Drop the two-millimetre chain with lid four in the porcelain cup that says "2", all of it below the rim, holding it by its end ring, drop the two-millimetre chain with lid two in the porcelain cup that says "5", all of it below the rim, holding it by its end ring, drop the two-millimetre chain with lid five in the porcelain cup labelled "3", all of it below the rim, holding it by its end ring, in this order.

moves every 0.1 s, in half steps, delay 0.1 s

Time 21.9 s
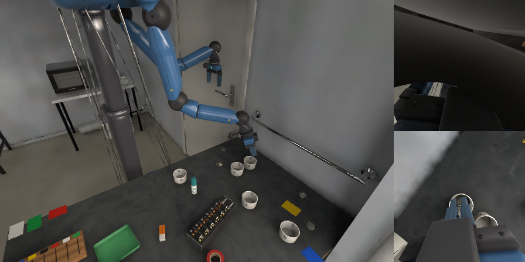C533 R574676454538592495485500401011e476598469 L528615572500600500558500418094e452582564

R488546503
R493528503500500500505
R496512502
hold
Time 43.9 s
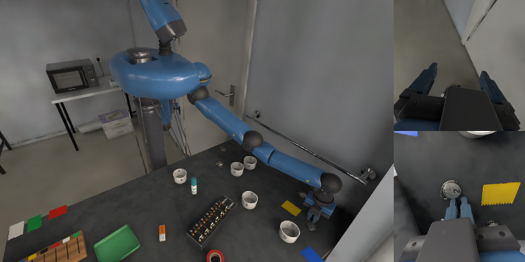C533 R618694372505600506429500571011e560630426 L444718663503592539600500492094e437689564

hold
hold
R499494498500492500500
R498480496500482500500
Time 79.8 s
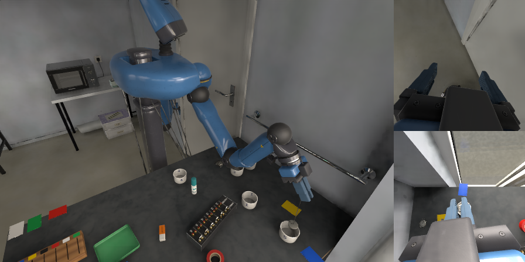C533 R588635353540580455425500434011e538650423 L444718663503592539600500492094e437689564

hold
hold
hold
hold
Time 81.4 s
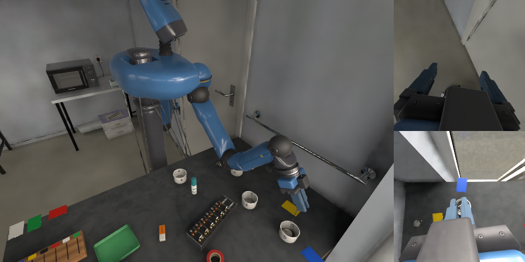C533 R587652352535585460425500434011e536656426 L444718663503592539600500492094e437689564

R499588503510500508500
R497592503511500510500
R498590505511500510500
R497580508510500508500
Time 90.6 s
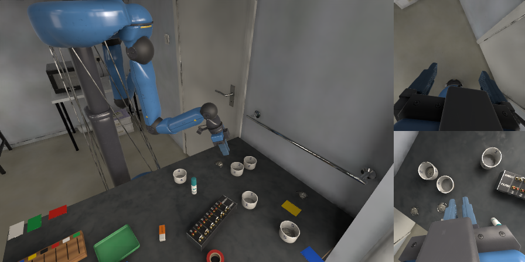C533 R533652438537593495482502402016e442629465 L385658642503592539600500492094e378629543

R510532616500478496500
R508532617500478496500
R507534618502480495500
R508536617502480495500
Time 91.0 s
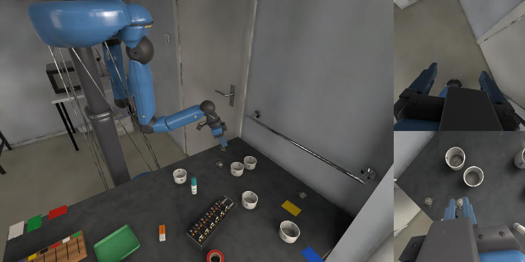C533 R534659464541591501497502400016e434629466 L385658642503592539600500492094e378629543

R510540616500478496500
R509546612499478494500
R507554604499480494500
R505564579500482496500
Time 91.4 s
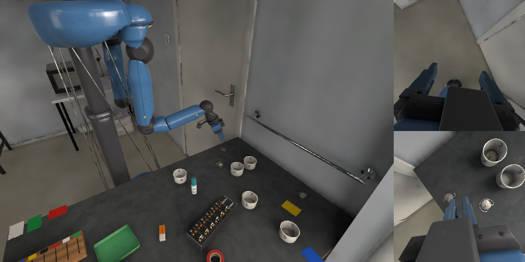C533 R536669488544590506513501401016e434629464 L385658642503592539600500492094e378629543

R504566549500484496500
R502556523502488495500
R501542508501492497500
R500522500
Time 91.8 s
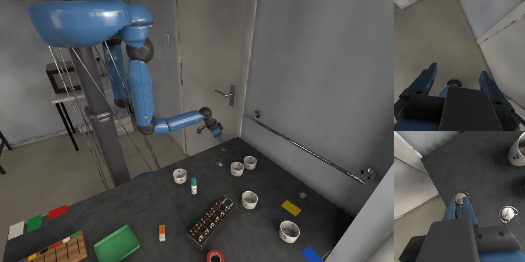C533 R536680495545589510522500402016e434629463 L385658642503592539600500492094e378629543

hold
hold
hold
R499512498
R498524496
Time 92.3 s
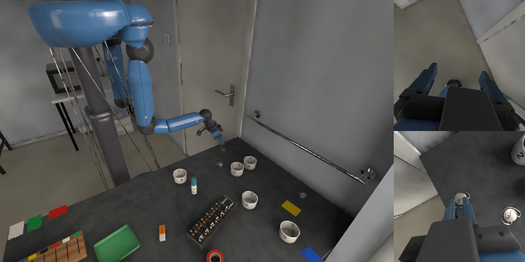C533 R536683495545589511522500403016e433629463 L385658642503592539600500492094e378629543

R498532496500498500500
R498536496
R499532498
R500524500
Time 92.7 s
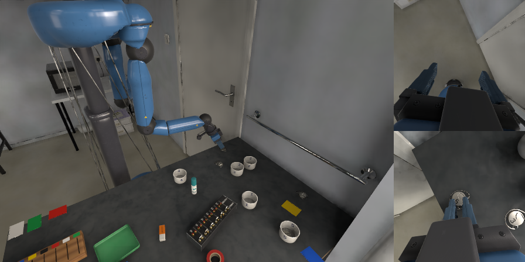C533 R536690494545589511523500403016e433629464 L385658642503592539600500492094e378629543

R500516500
R500512500
hold
hold
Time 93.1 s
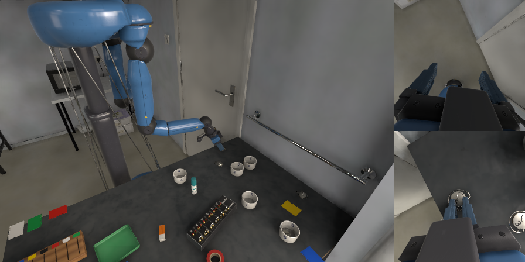C533 R536693494545588511523500403016e434629464 L385658642503592539600500492094e378629543

R500504500500500500496
hold
hold
hold
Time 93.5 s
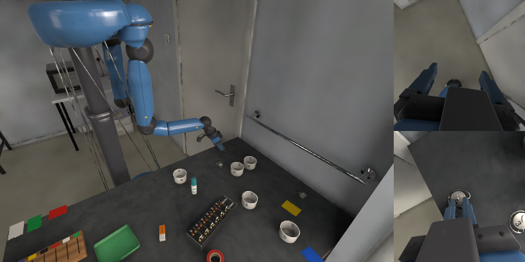C533 R536693494546588511523500403012e434629464 L385658642503592539600500492094e378629543

R499504498500500500497
hold
R499504498498500501497
hold
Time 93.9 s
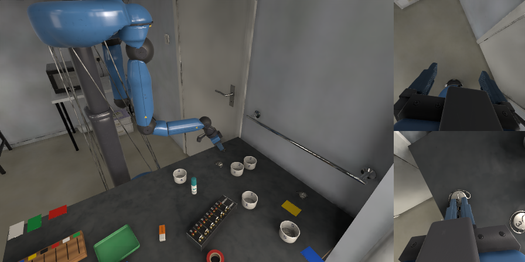C533 R536693494546588511523500403011e434629464 L385658642503592539600500492094e378629543

hold
R503484501501502502500
R509462500501506502500
R519432503499510503500
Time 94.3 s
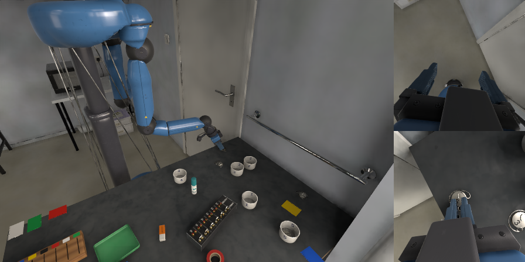C533 R537689494545588511521501402011e434629464 L385658642503592539600500492094e378629543

R524412505499514503500
R525400506499514503500
R521398504499512503500
R518398492499512503500
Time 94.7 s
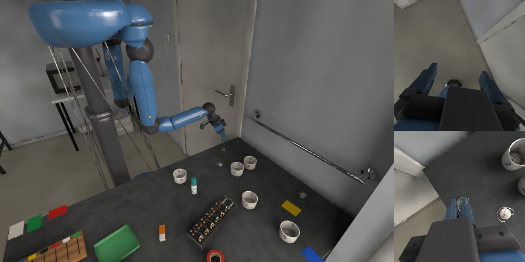C533 R541668495544589506512500401011e441629466 L385658642503592539600500492094e378629543

R513398479499512503500
R510404465499512503500
R512410453499512503500
R514424439499512503500
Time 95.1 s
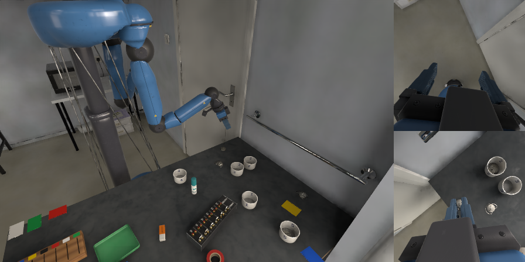C533 R544647488543590501503500400011e449629468 L385658642503592539600500492094e378629543

R516440429499512503500
R520458417499510503500
R522470407501510502500
R522484402501510502500
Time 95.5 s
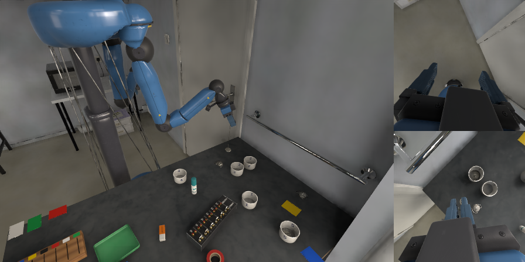C533 R548637471542591498494501400011e458628467 L385658642503592539600500492094e378629543

R521496405499510503500
R519500415499510503500
R517500425498510501500
R513500437499510503500
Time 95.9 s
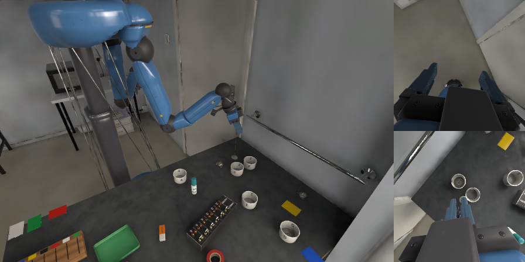C533 R553636452540592495487501401011e463627463 L385658642503592539600500492094e378629543

R512500449499512503500
R509498461498510501500
R506498473500506500500
R502500486500504500500
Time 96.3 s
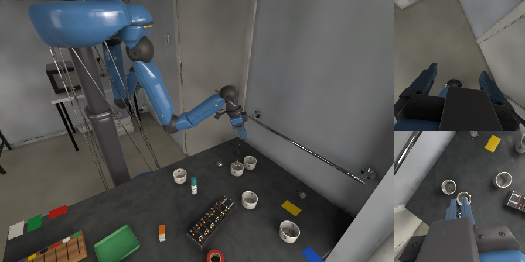C533 R555636443538592493481500402011e466626461 L385658642503592539600500492094e378629543

R500500496
hold
hold
hold
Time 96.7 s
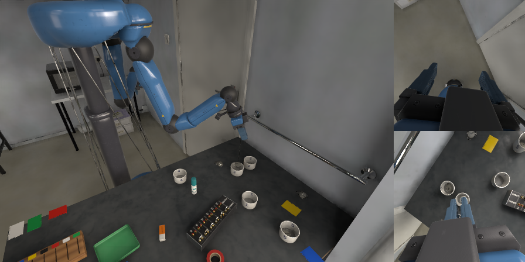C533 R555636442538592492480500402011e467625460 L385658642503592539600500492094e378629543

hold
hold
hold
hold
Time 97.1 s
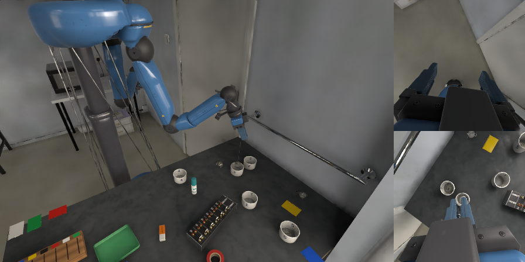C533 R555636442538592492480500402011e467625460 L385658642503592539600500492094e378629543

hold
hold
hold
hold
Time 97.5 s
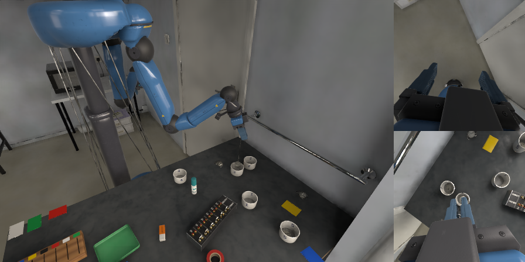C533 R555636442538592492480500402011e467625460 L385658642503592539600500492094e378629543

hold
R500516500
R501532502
R499548503
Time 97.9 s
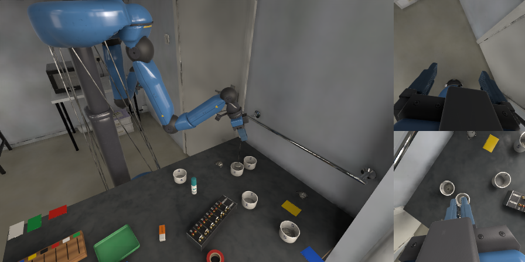C533 R555640442538592492480500402011e465626461 L385658642503592539600500492094e378629543

R499558503
R498568501
R498572501
R498580501
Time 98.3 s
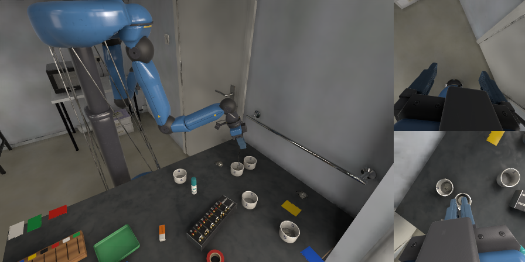C533 R555652443538592492480500402011e461627462 L385658642503592539600500492094e378629543

R496588502
R494590501
R492588501
R489578500
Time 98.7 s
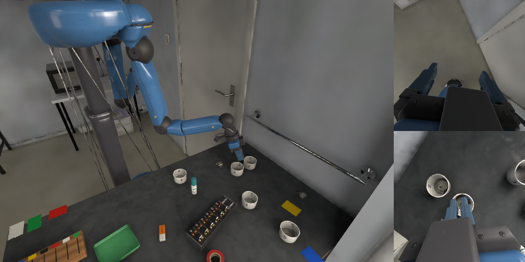C533 R554674443538592492480500402011e454628463 L385658642503592539600500492094e378629543

R489564500
R489546500
R492532501500500500505
R496514502
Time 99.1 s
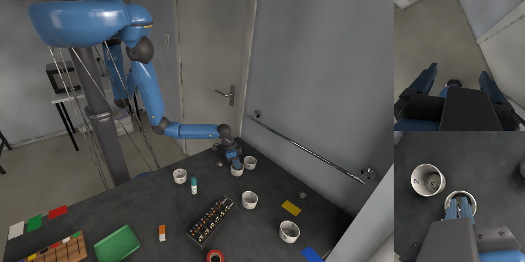C533 R552685443538592492480500402011e451629464 L385658642503592539600500492094e378629543

hold
hold
hold
hold
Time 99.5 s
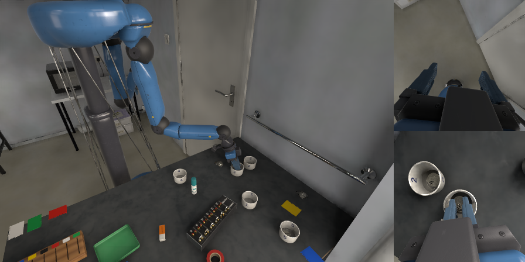C533 R552686443538592492480500402016e451629464 L385658642503592539600500492094e378629543

hold
hold
R499482498
R496462500500500500540
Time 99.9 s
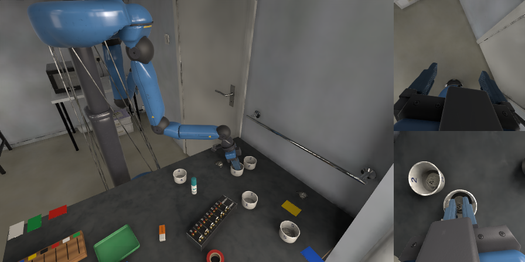C533 R552685443538592492480500402016e451629464 L385658642503592539600500492094e378629543

R488442503501500502540
R478430505501500502540
R464426507501500502540
R449428509501500502540
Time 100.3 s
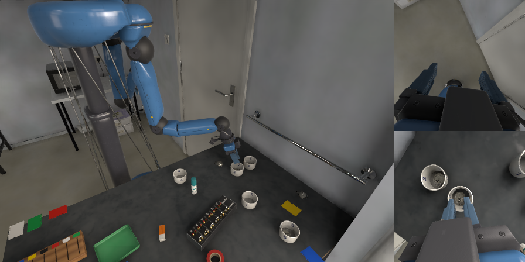C533 R547670444537592493480500402036e448629464 L386658642503592539600500492094e378629543

R446440511501500502540
R450456511501500502540
R462472508500500500529
R474482505
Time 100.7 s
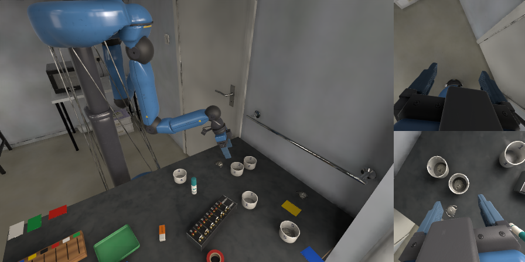C533 R537659446537592493480501402093e440629466 L385658642503592539600500492094e378629543

R486492502
hold
hold
hold
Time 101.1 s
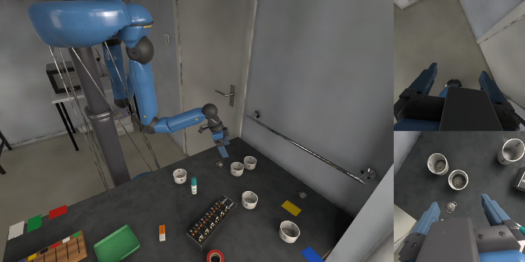C533 R535658446537592493480500402093e439629466 L385658642503592539600500492094e378629543

hold
hold
hold
hold
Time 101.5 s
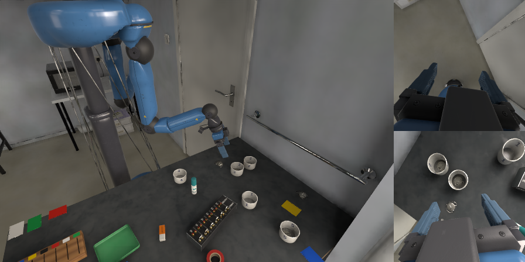C533 R535658446537593493480500402093e439629466 L385658642503592539600500492094e378629543

hold
hold
hold
hold
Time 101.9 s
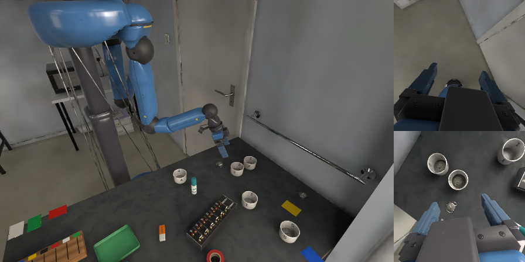C533 R535658446537593493480500402093e439629466 L385658642503592539600500492094e378629543

done
